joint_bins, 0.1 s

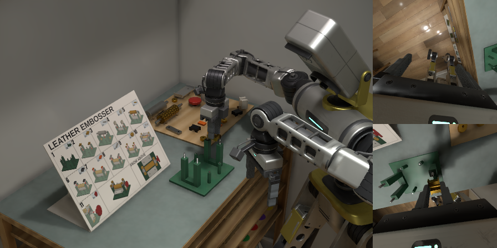R joints 68 78 -57 132 94 -102 107, 311 -298 142, 0 -1 -100, -81 -59 0, 27. L joints 122 45 -97 112 -63 97 -113, 369 165 264, 0 0 -100, 0 -100 0, 110. Torso joints 417. Base. Camera 862 1045 1045, -27 -81 -51, -95 32 -1

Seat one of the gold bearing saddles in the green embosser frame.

125 129 126 129 125 131 127 0 128 128 128 128 128 128 128 255 128 128 128 128
